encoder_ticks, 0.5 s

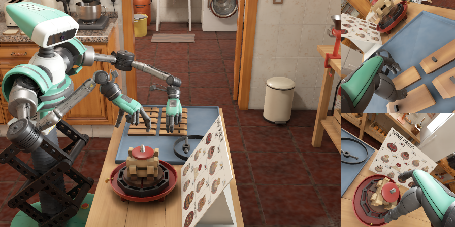R joints 68 66 -34 113 66 -91 35, 515 -303 270, 0 0 -100, 100 0 0, 96, tips 15 -12 123, 23 106 124, 6 106 125, -10 40 66, -21 38 60. L joints 80 37 -78 71 108 -62 -58, 582 111 43, 1 -2 -100, -15 99 -2, 50, tips 15 -14 125, 24 -79 125, 6 -80 125, -10 -40 66, -21 -39 60. Torso joints 227. Base. Camera 900 -1619 1030, -16 87 -46, 98 18 0
2827,2799,1664,3336,2803,1008,2444,96,15,-12,123,23,106,124,6,106,125,-10,40,66,-21,38,60,2955,2470,1158,2857,3273,1344,1388,50,15,-14,125,24,-79,125,6,-80,125,-10,-40,66,-21,-39,60,227,0,0,2048

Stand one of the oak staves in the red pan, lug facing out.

2827,2798,1663,3336,2803,1008,2444,96,15,-12,123,23,106,124,6,106,125,-10,40,66,-21,38,60,2948,2459,1153,2858,3261,1354,1392,50,15,-14,125,24,-79,125,6,-80,125,-10,-40,66,-21,-39,60,227,0,0,2048
